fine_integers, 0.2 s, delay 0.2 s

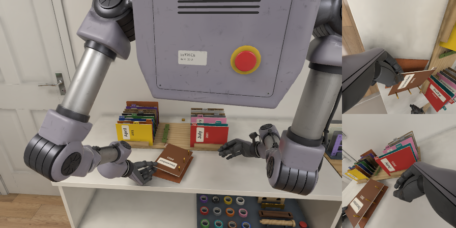R 353 -31 82, -19 86 -47, 98 13 -15, 4, tips 15 37 125, 21 57 125, 5 57 125, -12 57 122, -30 58 110. L 237 240 52, 73 -68 -6, -9 -18 98, 0, tips 15 -42 124, 21 -54 125, 5 -53 125, -12 -42 56, -28 -40 51. Base. Camera -479 -27 690, 86 23 -46, 25 -97 -2
35266,-3101,8222,-14785,-15534,-7194,447,1507,3710,12463,2127,5661,12529,500,5654,12494,-1164,5692,12172,-3029,5767,10954,23685,24043,5232,16076,5156,7713,0,1482,-4161,12395,2105,-5404,12477,500,-5289,12492,-1173,-4241,5580,-2768,-3983,5061,0,0,0

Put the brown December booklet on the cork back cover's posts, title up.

35231,-3139,8218,-14788,-15537,-7193,443,1515,3711,12466,2123,5672,12499,500,5569,12491,-1192,5701,12173,-3065,5814,10952,23614,23529,4771,17448,4306,8599,0,1482,-4061,12395,2113,-5604,12502,500,-5389,12492,-1156,-4198,5596,-2734,-3945,5136,-12,14,-1
